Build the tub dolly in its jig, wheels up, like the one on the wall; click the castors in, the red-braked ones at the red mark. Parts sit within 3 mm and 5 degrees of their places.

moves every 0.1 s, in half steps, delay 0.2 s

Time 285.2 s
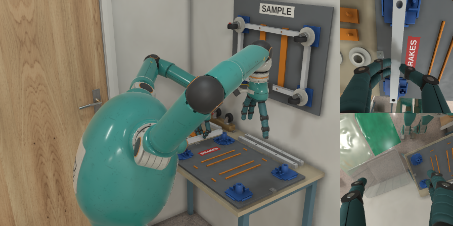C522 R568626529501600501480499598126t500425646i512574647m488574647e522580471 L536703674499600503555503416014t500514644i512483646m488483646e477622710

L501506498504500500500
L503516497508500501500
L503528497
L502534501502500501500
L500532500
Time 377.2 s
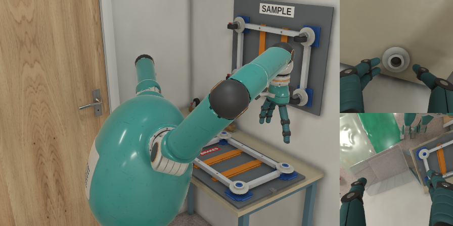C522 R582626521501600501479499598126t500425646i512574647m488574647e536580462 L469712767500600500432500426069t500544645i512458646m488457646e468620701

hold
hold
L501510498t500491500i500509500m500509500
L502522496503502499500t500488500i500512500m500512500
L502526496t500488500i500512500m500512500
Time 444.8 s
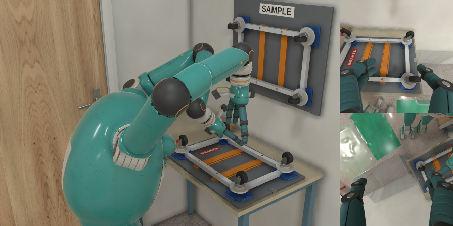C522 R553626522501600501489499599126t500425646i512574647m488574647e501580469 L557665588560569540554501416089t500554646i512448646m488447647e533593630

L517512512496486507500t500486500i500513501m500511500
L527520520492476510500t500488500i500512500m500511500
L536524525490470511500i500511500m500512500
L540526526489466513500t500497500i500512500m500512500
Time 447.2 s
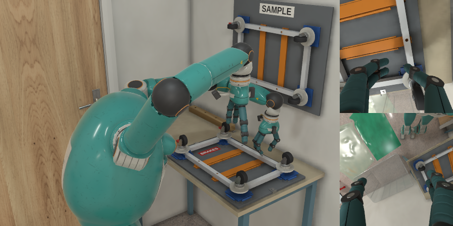C522 R553626522501600501489499599126t500425646i512574647m488574647e501580469 L601697621494599510594502534031t500525645i512476647m488476647e541627652

L528536524487474494500
L518536515493482496500
L509530505
L502518501501498498500
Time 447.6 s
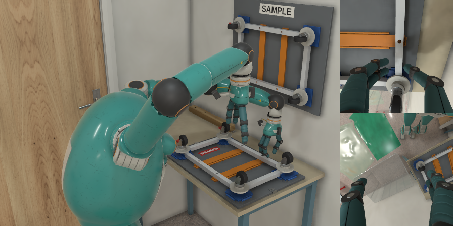C522 R553626522501600501489499599126t500425646i512574647m488574647e501580469 L607704626497600500585502553031t500525645i512476647m488476647e541633654

hold
hold
hold
hold
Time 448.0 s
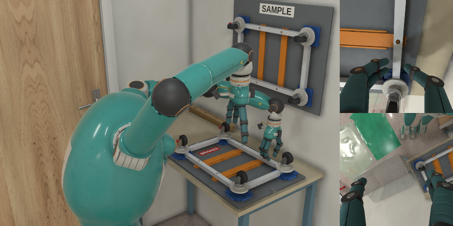C522 R553626522501600501489499599126t500425646i512574647m488574647e501580469 L608707626498600500584502555031t500525645i512476647m488476647e541635654

L500508500
L500516500
L500524500
L500524500
L500520500
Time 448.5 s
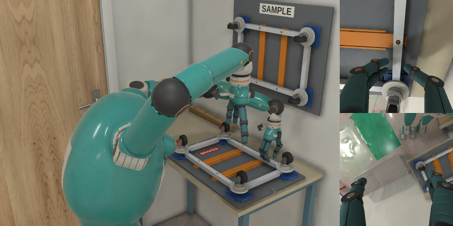C522 R553626522501600501489499599126t500425646i512574647m488574647e501580469 L608709626498600500584502554031t500525645i512476647m488476647e541636654

L500514500
L500508500
hold
hold
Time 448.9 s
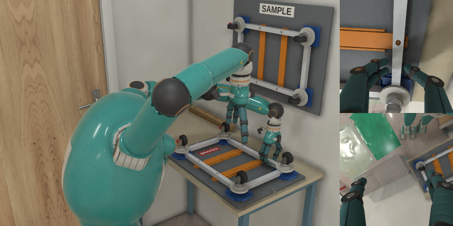C522 R553626522501600501489499599126t500425646i512574647m488574647e501580469 L608713626498600500584502554031t500525645i512476647m488476647e541639653

Lt500496500i500504500m500504500
L500498500t500495500i500505500m500505500
Lt500495500i500505500m500505500
Lt500495500i500505500m500505500
Lt500495500i500505500m500505500
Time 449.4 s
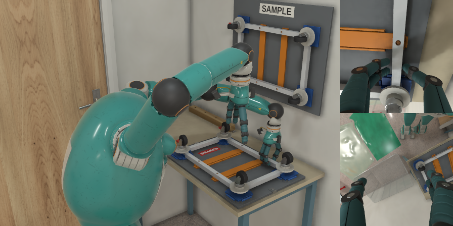C522 R553626522501600501489499599126t500425646i512574647m488574647e501580469 L608713626498600500584502554024t500521645i512479647m488480647e541639653

Lt500497499i500503499m500503499
L498500499t500487494i500509496m500509496
L496502499t500478489i500516493m500516493
L496502499t500475487i500518492m500518492
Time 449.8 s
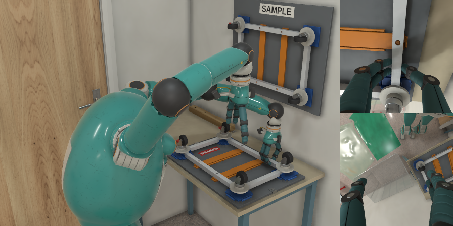C522 R553626522501600501489499599126t500425646i512574647m488574647e501580469 L608713626498600500584502554017t500518646i512484646m488484646e541639653

L497500497t500472484i500521490m500521490
L497502497t500471483i500522490m500522490
Lt500469482i500523489m500524489
L498504499499502502500i500524489
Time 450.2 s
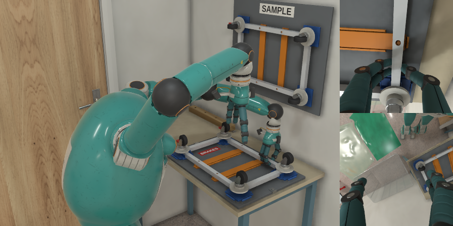C522 R553626522501600501489499599126t500425646i512574647m488574647e501580469 L608714626498600500584501554014t500516644i512485645m488485645e541639654

L500504500t500469482
hold
hold
hold
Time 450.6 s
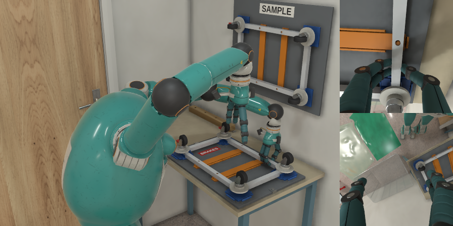C522 R553626522501600501489499599126t500425646i512574647m488574647e501580469 L608714626498600499584502554013t500516644i512485645m488485645e541639653

L500502500
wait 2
Lt500483493i500512496m500513496
L502500501t500499500i500501500m500501500
Lt500501500i500499500m500499500
Lt500503500i500498500m500498500
Lt500503500i500497500m500497500
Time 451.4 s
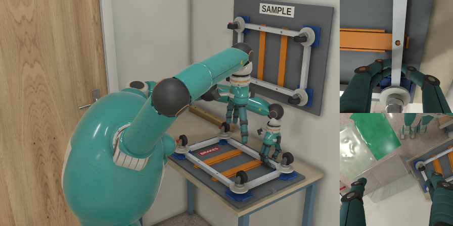C522 R553626522501600501489499599126t500425646i512574647m488574647e501580469 L608714626498600499584502554016t500517645i512484646m488484646e541640653

L500496500t500508500i500491500m500491500
L498480499t500517500i500483500m500483500
L492462497t500517501i500482501m500482501
L472444491
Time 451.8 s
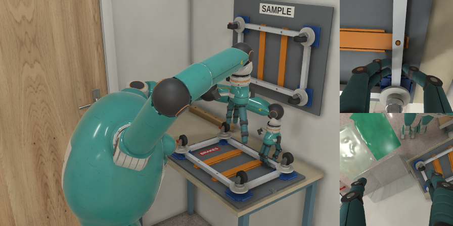C522 R553626522501600501489499599126t500425646i512574647m488574647e501580469 L608713626498600500584502554028t500523645i512479646m488479646e541639653

L449430481501498498500t500506500m500493500e481438551
L432424477i500497500e476432553
L424426475500500500500m500498500e474438548
L421430472
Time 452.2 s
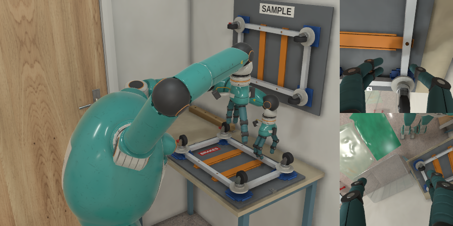C522 R553626522501600501489499599126t500425646i512574647m488574647e501580469 L600700623499600500584501554058t500538646i512463647m488463647e539630660

L423428472
L428432474500500500500
L438440477
L455456483
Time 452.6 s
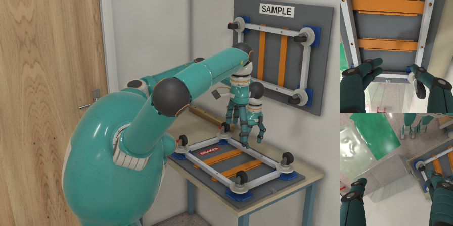C522 R553626522501600501489499599126t500425646i512574647m488574647e501580469 L584685618500600500584500554059t500539645i512462647m488462647e533618669

L472474491
L487488496
hold
hold
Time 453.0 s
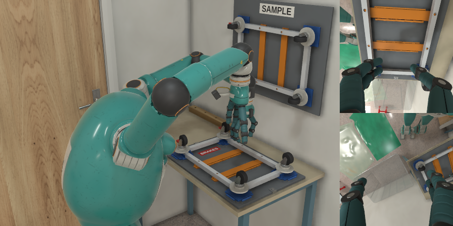C522 R553626522501600501489499599126t500425646i512574647m488574647e501580469 L575677614500600500584500554059t500539645i512462647m488462647e529612673

hold
hold
hold
hold
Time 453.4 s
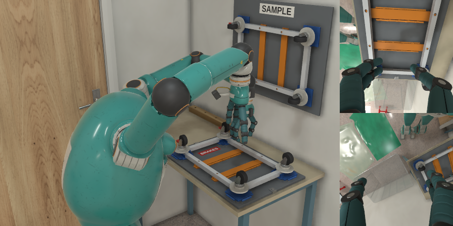C522 R553626522501600501489499599126t500425646i512574647m488574647e501580469 L575676614500600500584500554059t500539645i512462647m488462647e529611673

hold
hold
hold
hold
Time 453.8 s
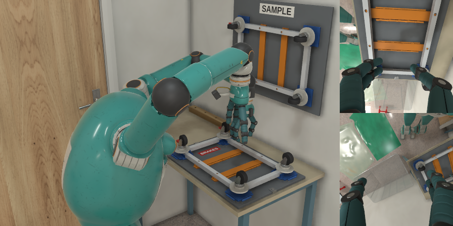C522 R553626522501600501489499599126t500425646i512574647m488574647e501580469 L575676614500600500584500554059t500539645i512462647m488462647e529611673

done
